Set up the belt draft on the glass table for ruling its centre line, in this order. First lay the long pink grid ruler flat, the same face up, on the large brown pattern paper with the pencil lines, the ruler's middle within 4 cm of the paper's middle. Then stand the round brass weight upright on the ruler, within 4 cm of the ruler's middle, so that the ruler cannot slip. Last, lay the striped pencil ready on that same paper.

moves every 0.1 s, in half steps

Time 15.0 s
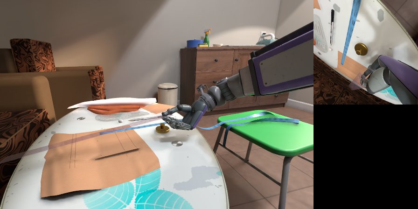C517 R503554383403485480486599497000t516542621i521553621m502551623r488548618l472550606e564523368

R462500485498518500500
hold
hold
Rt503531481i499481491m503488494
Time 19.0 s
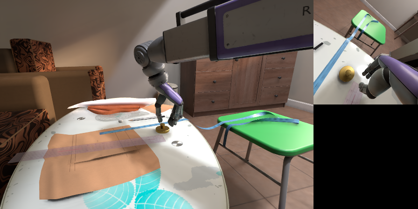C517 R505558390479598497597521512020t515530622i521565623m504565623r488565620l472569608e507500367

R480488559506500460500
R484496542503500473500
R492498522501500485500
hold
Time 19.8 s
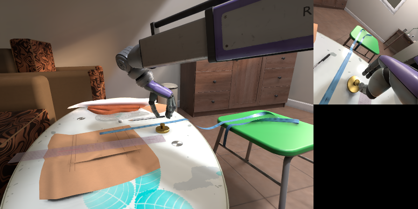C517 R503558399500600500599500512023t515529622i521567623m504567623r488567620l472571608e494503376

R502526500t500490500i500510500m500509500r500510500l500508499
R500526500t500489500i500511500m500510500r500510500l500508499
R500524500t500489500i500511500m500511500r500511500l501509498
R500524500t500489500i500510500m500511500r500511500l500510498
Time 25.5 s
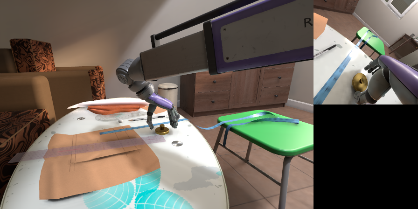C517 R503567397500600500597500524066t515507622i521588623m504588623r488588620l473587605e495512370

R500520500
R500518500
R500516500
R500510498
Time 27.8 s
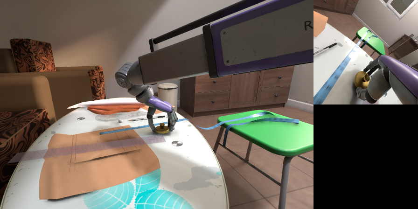C517 R502569397502600501597498524046t516517622i521578623m503577623r488573620l472574608e494514370

R500478500t501529491m501485496r500497500l501497500
R500478500
R502484500l500498500
hold
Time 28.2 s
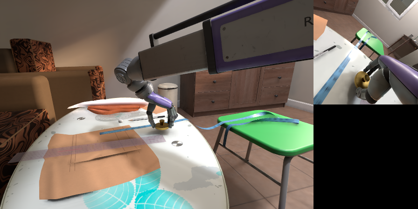C517 R502566397502600501597498524046t516516622i521578623m503577623r488570620l473572608e494511370

hold
hold
R479492488500496500500
R456488476500492500500
R434484467500488500500
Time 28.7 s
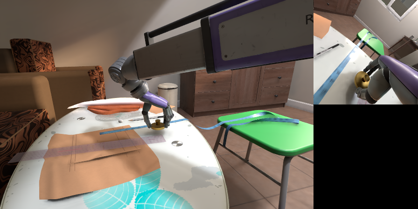C517 R497565394502600501596498528046t516517622i521578623m503577623r488570620l472572608e491510368

R425486463500486500500
R418490458500484500500
R415492456500484500500
R413494457500482500500
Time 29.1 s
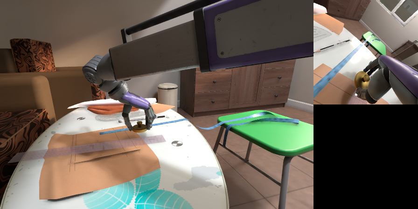C517 R481563386503600501592497538046t516517622i521578623m503577623r488570620l472572608e478509359

R411496457500482500500
R411498455500484502500
R411498455498484502500
R411496455498484502500
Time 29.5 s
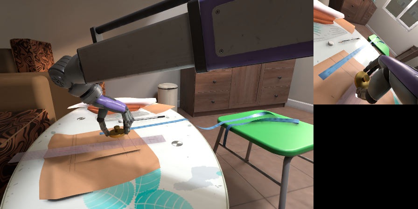C517 R463563377502600501587497549046t516517622i521578623m503577623r488570620l472572608e463509350

R413498457500484500500
R429508464500486502500
R447520472500490502500
R472526485498494502500
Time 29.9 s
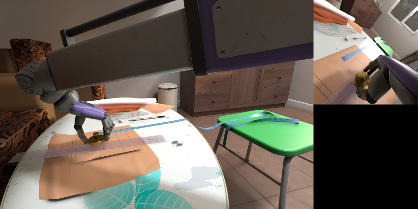C517 R449566370502600502583497556046t516516622i521578623m503577623r488570620l472572608e451511342

R491524494
R500518500
R502514500500500500500
hold
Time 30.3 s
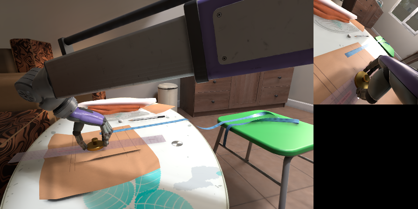C517 R449570370502600501583498556046t516516622i521578623m503577623r488570620l472572608e450515341

R502500500
hold
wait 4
R502496500
hold
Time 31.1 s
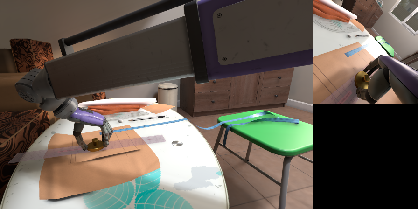C517 R449570370502600501583498556046t516517622i521578623m503577623r488570620l472572608e450515341

hold
R500496500
hold
hold
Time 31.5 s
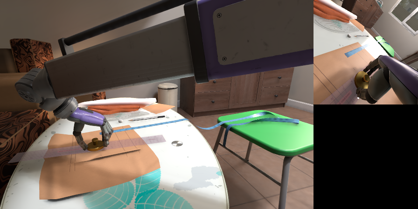C517 R449570370502600501583498556046t516517622i521578623m503577623r488570620l472572608e450515341

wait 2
R502498500t500518496i499489499m501491498
Rt500503500i500498500m500498500
Rt500499500i500501500m500501500r500501500
Rl500501500
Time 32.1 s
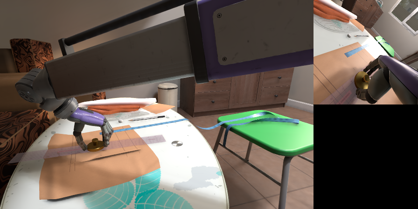C517 R449570370502600501583498556050t516514622i521579623m503578624r488570620l472572608e450515341

Rt500500499i500501500m500501500r500502500l500502500
R500498500i500501500m500501500r500502500l500503500
Rt500496500i500504500m500504500r500504500l500504500
Rt500493500i500507500m500507499r500510500l500508499
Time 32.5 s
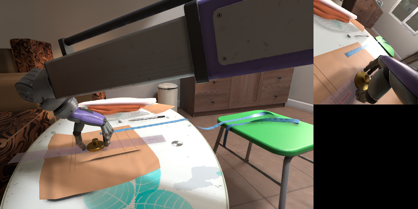C517 R449570370502600501583498556055t516512622i521582623m503581624r488574620l472576607e450515341

Rt500492500i500508499m501508499r500514500l501511498
Rt499496500i500504500r500513500l500512497
R500492500t499499500r500507500
R500474500t500501500
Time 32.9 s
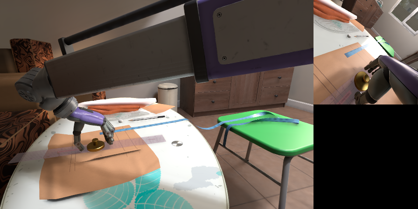C517 R449569370502600501583498556067t515507622i521588623m504588623r488588620l472589604e450515341

R502456500l500501500
R502446500
R502446500m500499500
R500454500
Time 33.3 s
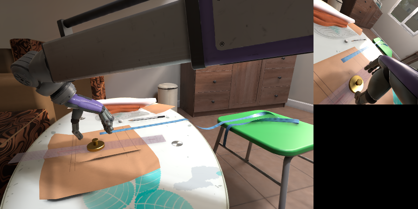C517 R449559370502600501583498556066t515507622i521588623m504588623r488588620l472589604e450507341

R500466500
R500482500
hold
hold
hold
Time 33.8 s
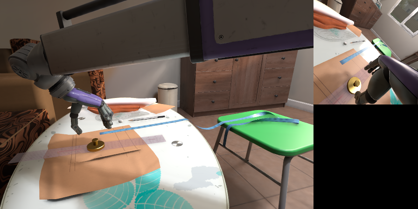C517 R449556370502600501583498556065t515507622i521588623m504587623r488588620l472589604e450503341

Rt500497500i499503499m500492499r500497500
Rt500491501i497509498m500477494r500482497l501489502
Rt500486500i495513496m501461479r501461484l504466498
Rt500486500i496512496m502461473r503454471l508452483
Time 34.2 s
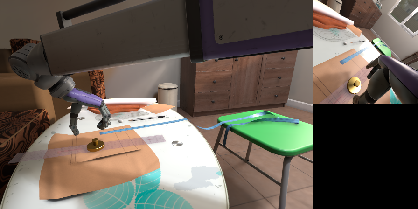C517 R449556370502600501583498556065t515496622i517599620m504555610r488558611l474565606e450503341

Rm502476478r503466468l508460469
Ri499503499r502484479l506478470
Rm500495492r501495491
Rm500497493r500498497l502498493
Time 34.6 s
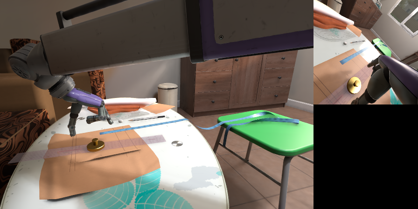C517 R449556370502600501583498556066t515490622i516604619m506538591r491533585l481533573e450503341

R505498505500496500500t500503500i500497501r501498493l501499497
R514500519500488500500t500507500i500494502
R526502537500478500500t500509500i499492502
R539504559500468502500t500510500i499491502
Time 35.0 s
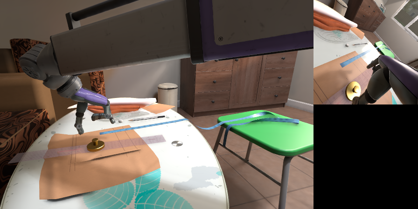C517 R451557373502600501578498562056t515496622i516598620m506537587r492532579l482532571e454504343

R548506576500458502500t500509498i499491499
R554506581500452500500t500511491i500491494
R554506583500450500500t500511487i500491489
R554504583500450502500t500509488i501491486
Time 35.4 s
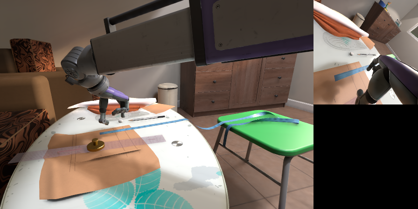C517 R462558391501600500552499586033t515512612i515584613m506537587r492532579l482532571e470505352

R554506583500450502500t501509492i502490490
R554506583500450502500t501509494i502490494
R554506581500452502500t501510496i501490498
R554506583500450502500t501510498i501490500
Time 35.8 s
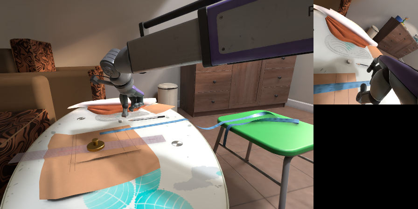C517 R473560407501600500520500598016t517523605i517571605m506536587r492532579l482532571e488505363

R554506583502450502500t501506499i501495500
R554506585502450502500t501502500i501495500
R554506581500454502500
R548506572500460502500t500501500
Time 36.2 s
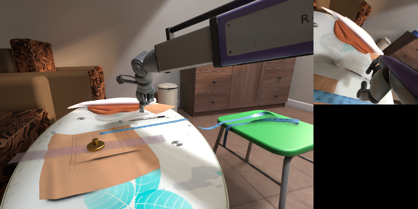C517 R483562424500600499487501599009t518527604i518566605m506536587r492532579l482532571e505507377

R538504557502468502500t500503500
R524500538502480502500t500500499i500499499
R514498519500488500500t500502499i500496498m500499498r500499498l500500499
R506498507t500501500i499500500m500500499r500500499l501500500
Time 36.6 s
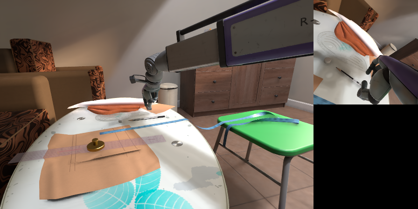C517 R487562430500600500474500597006t518529604i518564605m506536587r492532578l482532570e513507385

Rt500502499i500498499r500500499
Rt500501500i500502500m500501501l500500501
Ri500501500
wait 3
R498500498
hold
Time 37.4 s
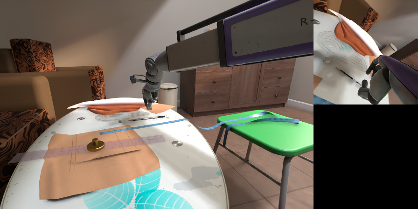C517 R487562431500600500474500596005t518531604i518565605m506537587r492532578l482532571e514507386

hold
hold
R500518498
R502536498
